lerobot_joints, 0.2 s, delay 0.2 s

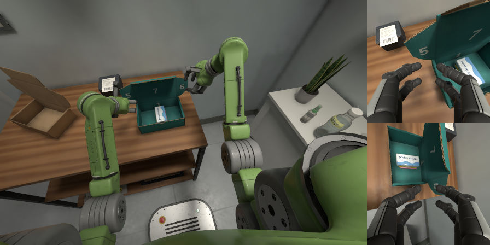R joints 7 -9 84 57 71 -128 49, 593 -153 1023, 46 37 -81, 88 -7 48, 29, tips 18 -23 147, 18 22 147, -18 22 147, -18 -23 147. L joints -2 -24 73 74 37 -98 104, 604 147 946, 66 -14 -74, -31 -95 -9, 30, tips 18 23 146, 18 -23 147, -18 -23 146, -18 23 147. Torso joints 643. Base. Head -12 56. Camera 101 -15 1478, 54 -12 -83, -21 -98 0
{"right_j1.pos": 6.8, "right_j2.pos": -9.3, "right_j3.pos": 83.6, "right_j4.pos": 56.8, "right_j5.pos": 71.4, "right_j6.pos": -128.3, "right_j7.pos": 49.4, "right_grip.pos": 23, "right_thumb_x.pos": 18.4, "right_thumb_y.pos": -22.8, "right_thumb_z.pos": 146.7, "right_index_x.pos": 18.4, "right_index_y.pos": 22.4, "right_index_z.pos": 146.6, "right_middle_x.pos": -18.4, "right_middle_y.pos": 22.4, "right_middle_z.pos": 146.7, "right_ring_x.pos": -18.4, "right_ring_y.pos": -22.9, "right_ring_z.pos": 146.8, "left_j1.pos": -2.4, "left_j2.pos": -23.6, "left_j3.pos": 73.4, "left_j4.pos": 73.7, "left_j5.pos": 36.5, "left_j6.pos": -98.3, "left_j7.pos": 104.1, "left_grip.pos": 24, "left_thumb_x.pos": 18.0, "left_thumb_y.pos": 23.0, "left_thumb_z.pos": 146.5, "left_index_x.pos": 18.4, "left_index_y.pos": -22.9, "left_index_z.pos": 146.5, "left_middle_x.pos": -18.4, "left_middle_y.pos": -23.0, "left_middle_z.pos": 146.3, "left_ring_x.pos": -18.4, "left_ring_y.pos": 23.0, "left_ring_z.pos": 146.6, "t1.pos": 643.0, "forward.pos": 0.0, "left.pos": 0.0, "turn_left.pos": 0.0, "pan.pos": -12.2, "tilt.pos": 56.1}

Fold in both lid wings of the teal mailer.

{"right_j1.pos": 11.5, "right_j2.pos": 24.0, "right_j3.pos": 70.6, "right_j4.pos": 21.6, "right_j5.pos": 87.4, "right_j6.pos": -137.8, "right_j7.pos": 52.3, "right_grip.pos": 23, "right_thumb_x.pos": 18.4, "right_thumb_y.pos": -22.6, "right_thumb_z.pos": 146.9, "right_index_x.pos": 18.4, "right_index_y.pos": 22.8, "right_index_z.pos": 146.8, "right_middle_x.pos": -18.4, "right_middle_y.pos": 22.9, "right_middle_z.pos": 146.8, "right_ring_x.pos": -18.4, "right_ring_y.pos": -23.1, "right_ring_z.pos": 147.0, "left_j1.pos": 10.4, "left_j2.pos": 1.1, "left_j3.pos": 77.4, "left_j4.pos": 43.8, "left_j5.pos": 73.0, "left_j6.pos": -127.9, "left_j7.pos": 82.6, "left_grip.pos": 24, "left_thumb_x.pos": 18.0, "left_thumb_y.pos": 22.9, "left_thumb_z.pos": 146.3, "left_index_x.pos": 18.4, "left_index_y.pos": -22.6, "left_index_z.pos": 146.6, "left_middle_x.pos": -18.4, "left_middle_y.pos": -23.3, "left_middle_z.pos": 146.4, "left_ring_x.pos": -18.4, "left_ring_y.pos": 23.3, "left_ring_z.pos": 146.2, "t1.pos": 642.9, "forward.pos": 0.0, "left.pos": -0.1, "turn_left.pos": 0.0, "pan.pos": -12.3, "tilt.pos": 56.1}
